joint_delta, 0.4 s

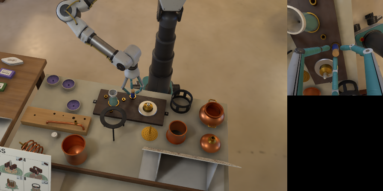R joints 40 59 -79 113 -126 69 112, 310 -211 81, 0 4 -100, -58 81 3, 35, tips 0 -24 199, 20 12 199, -21 12 199. Torso joints 486. Base. Camera 1339 -270 1365, -61 7 -79, 5 100 6

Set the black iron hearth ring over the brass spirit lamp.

R538478517553519578510537t500480500i518510500m482510500 B500500500
